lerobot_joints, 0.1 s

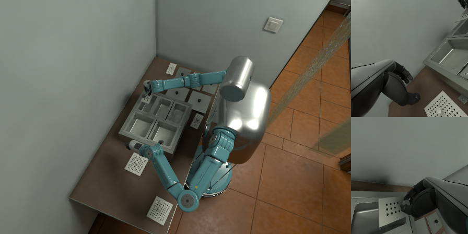R joints 64 -3 -50 72 1 -111 80, 587 -67 202, 2 -3 -100, 73 -68 4, 10, tips 16 33 124, 22 59 126, 4 56 125. L joints 28 75 -31 123 44 -51 43, 487 340 207, 20 -3 -98, -97 13 -20, 40, tips 15 -20 124, 21 -74 125, 5 -75 125. Torso joints 334. Base. Camera 171 756 1426, 13 -50 -86, -93 -35 7
{"right_j1.pos": 64.0, "right_j2.pos": -2.8, "right_j3.pos": -50.4, "right_j4.pos": 72.2, "right_j5.pos": 1.0, "right_j6.pos": -111.0, "right_j7.pos": 80.3, "right_grip.pos": 10, "right_thumb_x.pos": 15.7, "right_thumb_y.pos": 33.2, "right_thumb_z.pos": 124.5, "right_index_x.pos": 21.6, "right_index_y.pos": 59.1, "right_index_z.pos": 125.7, "right_middle_x.pos": 4.2, "right_middle_y.pos": 56.4, "right_middle_z.pos": 125.4, "left_j1.pos": 28.4, "left_j2.pos": 75.4, "left_j3.pos": -30.6, "left_j4.pos": 123.0, "left_j5.pos": 44.0, "left_j6.pos": -51.3, "left_j7.pos": 42.6, "left_grip.pos": 41, "left_thumb_x.pos": 15.4, "left_thumb_y.pos": -19.5, "left_thumb_z.pos": 124.2, "left_index_x.pos": 20.8, "left_index_y.pos": -74.0, "left_index_z.pos": 125.1, "left_middle_x.pos": 4.6, "left_middle_y.pos": -74.6, "left_middle_z.pos": 124.9, "t1.pos": 334.0, "forward.pos": 0.0, "left.pos": 0.0, "turn_left.pos": 0.0}

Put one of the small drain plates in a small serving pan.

{"right_j1.pos": 65.4, "right_j2.pos": -5.7, "right_j3.pos": -55.8, "right_j4.pos": 67.3, "right_j5.pos": 4.0, "right_j6.pos": -111.0, "right_j7.pos": 90.0, "right_grip.pos": 0, "right_thumb_x.pos": 17.9, "right_thumb_y.pos": 45.0, "right_thumb_z.pos": 121.2, "right_index_x.pos": 20.6, "right_index_y.pos": 49.2, "right_index_z.pos": 122.3, "right_middle_x.pos": 4.5, "right_middle_y.pos": 54.5, "right_middle_z.pos": 124.8, "left_j1.pos": 28.4, "left_j2.pos": 75.3, "left_j3.pos": -30.6, "left_j4.pos": 123.0, "left_j5.pos": 43.9, "left_j6.pos": -51.3, "left_j7.pos": 42.6, "left_grip.pos": 41, "left_thumb_x.pos": 15.4, "left_thumb_y.pos": -19.3, "left_thumb_z.pos": 123.9, "left_index_x.pos": 20.7, "left_index_y.pos": -74.7, "left_index_z.pos": 125.1, "left_middle_x.pos": 4.6, "left_middle_y.pos": -74.1, "left_middle_z.pos": 124.9, "t1.pos": 334.0, "forward.pos": 0.0, "left.pos": 0.0, "turn_left.pos": 0.0}
